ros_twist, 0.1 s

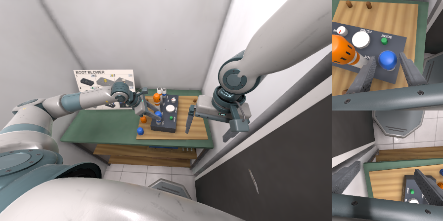R 354 -74 328, 0 0 -100, 0 100 0, 128. L 505 176 170, 29 -50 -81, -86 -50 0, 56. Camera 128 22 707, 61 16 -78, 26 -97 0

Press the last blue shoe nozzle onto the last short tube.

right_twist: {linear: {x: 0.000, y: 0.000, z: 0.000}, angular: {x: 0.00, y: 0.00, z: 0.00}}
right_gripper: {position: 0.128}
left_twist: {linear: {x: -0.053, y: 0.078, z: 0.059}, angular: {x: 0.04, y: 0.01, z: 0.10}}
left_gripper: {position: 0.056}
